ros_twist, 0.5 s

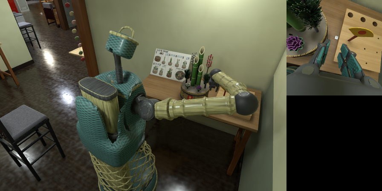R 724 -409 142, 53 9 -84, 15 -99 -1, 34. Base. Camera -629 -738 1020, 62 51 -59, 61 -79 -3

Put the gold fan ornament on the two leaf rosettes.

twist: {linear: {x: 0.103, y: -0.143, z: -0.081}, angular: {x: 0.05, y: -0.40, z: 0.00}}
gripper: {position: 0.032}
cmd_vel: {linear: {x: 0.000, y: 0.000}, angular: {z: 0.002}}
